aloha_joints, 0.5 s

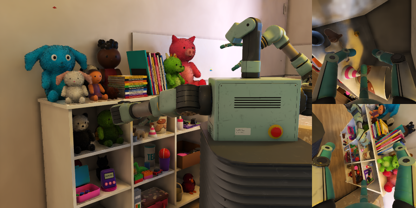R joints 96 31 -42 99 -94 96 -148, 439 -18 674, 6 85 -52, 92 15 35, 142, tips 0 -82 147, 71 41 147, -71 41 147. L joints 64 56 -68 113 60 -126 -40, 587 441 344, 62 62 -49, 26 43 87, 46, tips 0 31 147, 27 -15 147, -27 -16 146. Torso joints 29. Camera -971 277 657, 99 6 -14, 6 -100 -1
[1.124, 0.970, -1.181, 1.975, 1.052, -2.196, -0.698, 0.32, 0.000, 0.031, 0.147, 0.027, -0.015, 0.147, -0.027, -0.016, 0.146, 1.679, 0.545, -0.740, 1.734, -1.638, 1.667, -2.586, 1.00, 0.000, -0.082, 0.147, 0.071, 0.041, 0.147, -0.071, 0.041, 0.147, 0.029]

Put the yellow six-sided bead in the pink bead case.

[1.154, 0.789, -1.249, 1.509, 0.855, -2.147, -0.738, 0.32, 0.000, 0.031, 0.147, 0.027, -0.016, 0.147, -0.026, -0.016, 0.146, 1.679, 0.545, -0.740, 1.735, -1.637, 1.667, -2.585, 1.00, 0.000, -0.082, 0.147, 0.071, 0.041, 0.147, -0.071, 0.041, 0.147, 0.029]
